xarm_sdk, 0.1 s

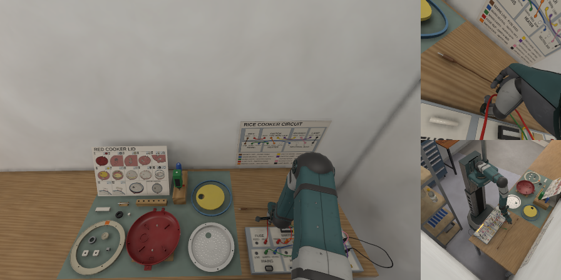R 543 -69 43, 0 0 -100, 99 -17 0, 12, tips 17 28 107, 17 66 108, 6 43 74. Base. Camera 24 182 1015, 74 8 -66, 10 -99 0
arm.set_servo_cartesian([543.2, -68.6, 43.3, -179.9, 0.0, 80.2])
arm.set_gripper_position(105)
arm.move_thumb(17.5, 28.0, 106.6)
arm.move_index(17.3, 66.3, 108.0)
arm.move_middle(6.1, 43.3, 74.2)
base.move(0.0, 0.0, 0.0)

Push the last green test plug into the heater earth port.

arm.set_servo_cartesian([543.3, -68.6, 47.3, -179.9, 0.0, 80.3])
arm.set_gripper_position(106)
arm.move_thumb(17.5, 27.9, 106.5)
arm.move_index(17.0, 66.0, 107.9)
arm.move_middle(6.1, 43.9, 73.9)
